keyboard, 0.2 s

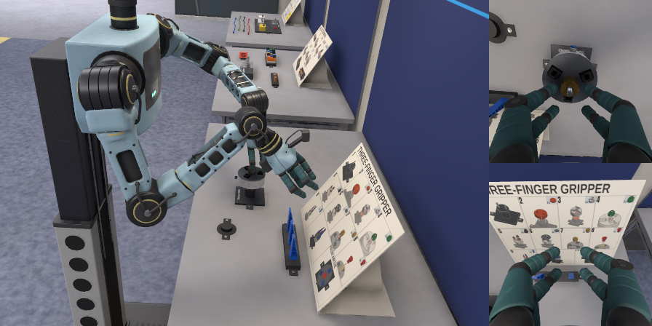R 189 576 906, 69 73 -1, -1 0 -100, 28, tips 19 -22 131, 19 22 131, -19 22 131, -19 -22 131. L 84 710 1220, 12 99 1, -6 0 100, 35, tips 18 25 131, 19 -26 131, -19 -25 131, -19 25 131. Base. Camera 837, 3 50 87, 100 -6 0

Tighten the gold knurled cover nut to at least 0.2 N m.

R> x1 L> a4 w7 q25
